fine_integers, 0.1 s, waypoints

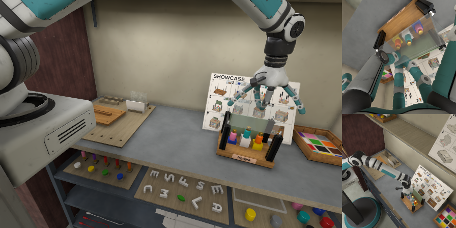R 459 -584 263, 13 -9 -99, 99 -8 14, 0, tips 0 -8 147, 112 -36 130, 6 6 147, -4 6 150, -110 -36 131. Base. Camera -143 -376 486, 87 19 -46, 24 -97 6
45875,-58434,26330,22034,20164,507,31,0,-824,14671,11157,-3609,12951,639,634,14745,-428,582,14995,-10954,-3562,13064,0,0,0

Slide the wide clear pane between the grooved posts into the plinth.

45836,-58419,25996,22028,20162,505,2131,0,1741,12816,11187,-3611,12926,-969,-1311,12958,1310,-1834,13020,-11123,-3625,12899,-12,63,0
